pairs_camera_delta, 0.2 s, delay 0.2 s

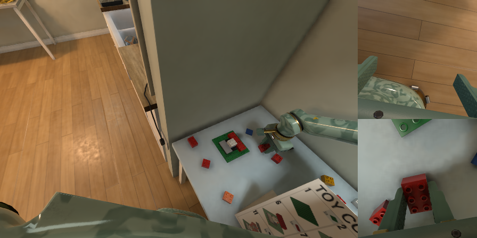R 403 133 651, 0 59 81, -16 -79 59, 31. L -331 619 600, -33 67 67, -40 -74 54, 110. Base. Camera 1362, 0 -59 -81

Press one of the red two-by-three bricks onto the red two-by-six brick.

R: position x=-20 y=-31 z=-29 rotation rx=+0.1 ry=+6.4 rz=+8.7 grip=-8 | L: position x=+0 y=+0 z=+0 | base forward=+0 left=+0 turn_left=+0.0
